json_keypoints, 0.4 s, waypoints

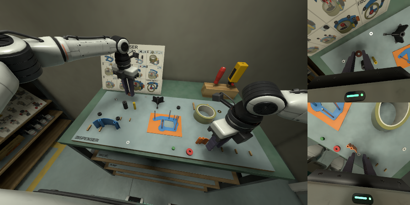R 347 -207 51, 0 -1 -100, 41 -91 1, 31. L 595 212 72, 1 1 -100, -36 -93 -1, 27. Base. Head 8 45. Camera 150 11 465, 70 9 -71, 13 -99 0
{"right": {"points": [347.1, -205.6, 170.7, 336.6, -183.3, 50.5, 357.3, -229.9, 50.9]}, "left": {"points": [593.7, 211.0, 192.2, 586.3, 189.8, 72.0, 603.1, 233.8, 72.5]}, "base": [0.0, 0.0, 0.000], "head": [0.131, 0.793]}

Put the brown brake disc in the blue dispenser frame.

{"right": {"points": [347.1, -205.6, 170.6, 336.6, -183.3, 50.4, 357.4, -229.9, 50.8]}, "left": {"points": [500.2, 101.5, 237.4, 492.6, 82.5, 117.4, 507.4, 121.3, 117.5]}}
